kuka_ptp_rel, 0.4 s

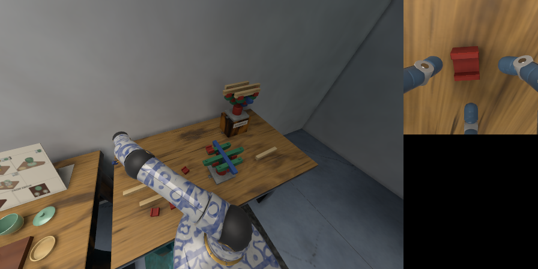R joints -40 70 -29 52 30 64 32, 609 296 57, 0 -1 -100, 96 -29 1, 70, tips 0 -43 147, 37 21 147, -37 22 147. Torso joints 575. Base. Head -24 45. Camera 14 118 803, 65 -29 -70, -41 -91 0

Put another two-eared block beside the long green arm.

PTP_REL {A1 -0.22, A2 1.82, A3 1.50, A4 1.45, A5 -0.27, A6 -3.47, A7 -3.44}
GRIP(40.5)
SET_thumb({thumb_x 0.0, thumb_y 16.2, thumb_z 0.1})
SET_index({index_x -12.4, index_y -7.3, index_z 0.0})
SET_middle({middle_x 13.8, middle_y -8.8, middle_z 0.1})
